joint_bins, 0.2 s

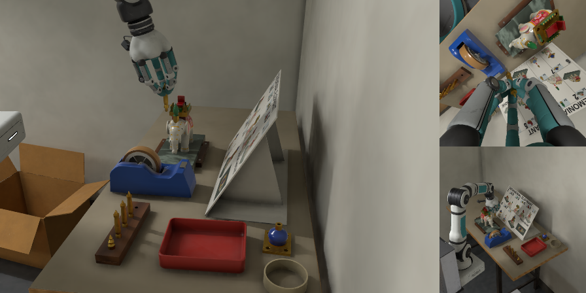R joints -24 5 113 -5 46 38, 541 194 255, 29 6 -96, 94 -21 27, 8, tips 0 -11 146, 10 -4 146, 7 10 147, -8 10 146, -11 -4 147. Torso joints 610. Camera 623 -812 547, 6 91 -41, 100 -6 1

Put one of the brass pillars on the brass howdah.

114 145 100 127 143 134 0 128 128 128 128 128 128 128 128 128 128 128 128 128 128 128 128
